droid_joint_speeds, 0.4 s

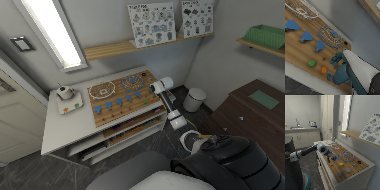R joints 19 22 91 23 -71 -1, 538 -365 87, 0 0 -100, 100 2 0, 34, tips 16 23 124, 23 71 125, 6 72 125, -10 40 65, -21 39 59. Torso joints 385. Base. Head -26 47. Camera 71 -39 705, 60 -30 -74, -44 -90 1

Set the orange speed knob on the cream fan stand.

[-0.01, 0.00, -0.03, 0.00, 0.03, -0.01, 0.59, -0.003, -0.017, 0.005, 0.000, 0.008, 0.003, 0.000, 0.010, 0.003, 0.000, 0.000, 0.003, 0.000, 0.000, 0.000, 0.000, 0.000, 0.000, 0.000, 0.00, 0.00]
